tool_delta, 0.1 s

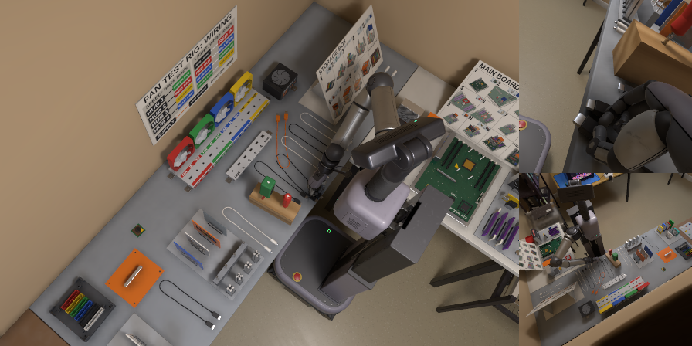R 311 1635 554, 17 95 -26, -82 -1 -57, 0, tips 15 32 91, 15 46 92, 5 37 63, -8 34 56. Base. Camera 2443, 4 93 36, 100 -5 0

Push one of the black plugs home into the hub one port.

R482499496502501496501t499497502i499501501m500500500r500500500 B500500500
